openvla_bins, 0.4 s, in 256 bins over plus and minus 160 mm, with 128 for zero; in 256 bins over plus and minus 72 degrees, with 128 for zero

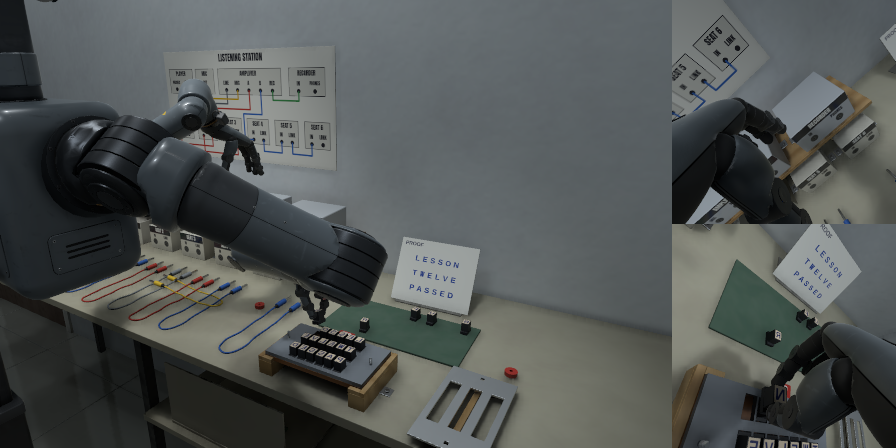R -37 185 1039, 11 99 9, 80 -14 58, 6, tips 16 30 124, 25 61 125, 6 44 67, -13 41 60. L -245 -128 1239, 1 95 31, -61 25 -75, 96, tips 17 13 122, 29 -106 123, 6 -107 125, -18 -107 121. Base. Camera 607, -1 -95 -31

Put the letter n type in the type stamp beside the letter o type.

125 130 125 128 124 126 0 128 128 128 128 128 128 128 128 128 128 128 128 128 128 128 128 128 128 255 128 128 128 128 128 128 128 128 128 128 128 128 128 128 128
